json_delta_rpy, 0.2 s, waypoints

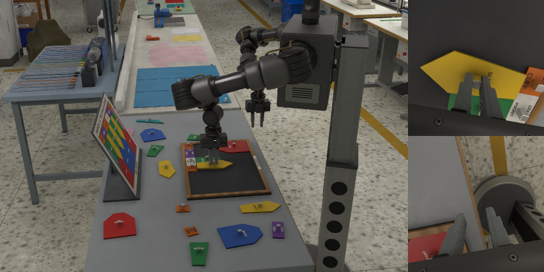R 280 -259 73, 0 0 -100, -92 -39 0, 31. L 397 83 36, 0 0 -100, 92 38 0, 12. Base. Camera -82 1734 955, 27 -86 -42, -96 -29 -2

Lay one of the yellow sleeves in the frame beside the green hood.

{"right": {"position": {"x": 0.7, "y": -1.1, "z": 0.0}}, "left": {"position": {"x": 2.5, "y": -1.3, "z": -6.0}, "rotation": {"roll": -0.4, "pitch": 0.1, "yaw": 0.0}, "grip": 0.00}}
